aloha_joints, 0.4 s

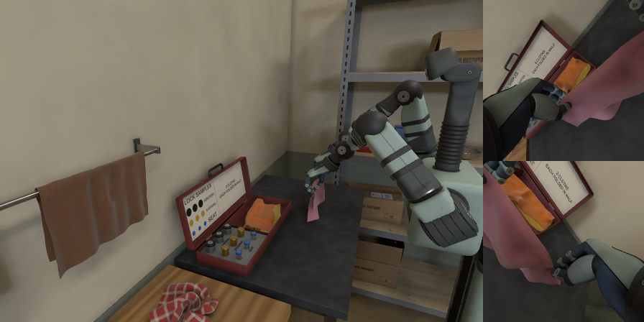R joints 166 -7 -23 127 -25 -5 -12, 463 -253 156, 1 0 -100, 100 10 1, 0, tips 13 28 104, 17 41 105, 4 40 105, -11 38 102. L joints 139 -10 71 98 70 -9 21, 451 -76 156, 1 0 -100, -100 -9 -1, 0, tips 14 -41 101, 18 -53 105, 4 -50 105, -11 -47 102. Torso joints 598. Base. Camera 252 991 616, 42 -86 -30, -90 -43 -2
[2.424, -0.172, 1.230, 1.707, 1.229, -0.163, 0.370, 0.00, 0.014, -0.041, 0.101, 0.018, -0.053, 0.105, 0.004, -0.050, 0.105, -0.011, -0.047, 0.102, 2.896, -0.118, -0.395, 2.223, -0.435, -0.079, -0.213, 0.00, 0.013, 0.028, 0.104, 0.017, 0.041, 0.105, 0.004, 0.040, 0.105, -0.011, 0.038, 0.102, 0.598, 0.000, 0.000, 0.000]

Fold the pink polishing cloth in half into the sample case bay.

[2.424, -0.171, 1.230, 1.708, 1.230, -0.163, 0.370, 0.01, 0.015, -0.050, 0.096, 0.017, -0.042, 0.101, 0.003, -0.045, 0.102, -0.011, -0.048, 0.102, 2.896, -0.118, -0.394, 2.223, -0.435, -0.079, -0.213, 0.00, 0.015, 0.051, 0.095, 0.016, 0.027, 0.098, 0.004, 0.034, 0.102, -0.011, 0.039, 0.102, 0.598, 0.000, -0.001, 0.000]
